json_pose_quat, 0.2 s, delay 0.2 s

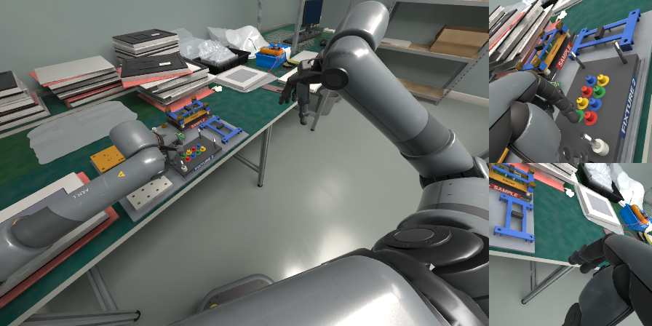R 504 -291 264, 0 0 -100, 100 0 0, 96, tips 17 -13 122, 29 106 123, 6 107 125, -18 107 121. L 573 91 99, 7 -1 -100, -98 21 -7, 17, tips 17 -23 123, 26 -69 125, 6 -44 75, -13 -40 67. Base. Camera 125 -23 526, 63 -19 -75, -29 -96 0
{"right": {"position": [0.504, -0.291, 0.264], "rotation": [0.000, -0.707, -0.707, 0.000], "gripper": 0.096, "thumb": [0.017, -0.013, 0.122], "index": [0.029, 0.106, 0.123], "middle": [0.006, 0.107, 0.125], "ring": [-0.018, 0.107, 0.121]}, "left": {"position": [0.573, 0.091, 0.099], "rotation": [0.021, -0.629, 0.777, -0.026], "gripper": 0.017, "thumb": [0.017, -0.023, 0.123], "index": [0.026, -0.069, 0.125], "middle": [0.006, -0.044, 0.075], "ring": [-0.013, -0.040, 0.067]}, "base": [0.000, 0.000, 0.000]}

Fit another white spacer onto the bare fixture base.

{"left": {"position": [0.586, 0.112, 0.112], "rotation": [0.020, -0.628, 0.778, -0.026], "index": [0.026, -0.070, 0.124]}}
